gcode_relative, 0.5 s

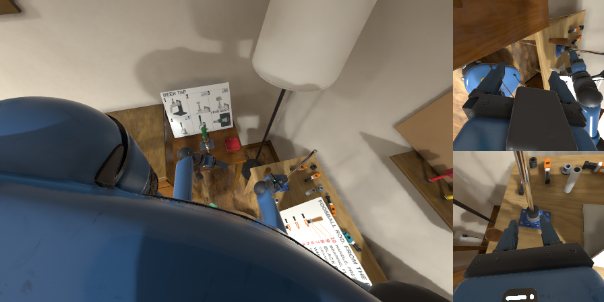R 472 -141 122, 63 -42 -66, -56 -83 -1, 46. L 379 208 198, 33 -53 -78, 10 -80 59, 94. Base. Camera 89 26 980, 44 20 -87, 41 -91 0

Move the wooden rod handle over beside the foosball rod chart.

T1 G91 G1 X45.5 Y63.0 Z25.2 A9.0 B11.9 C-2.1 S54.7
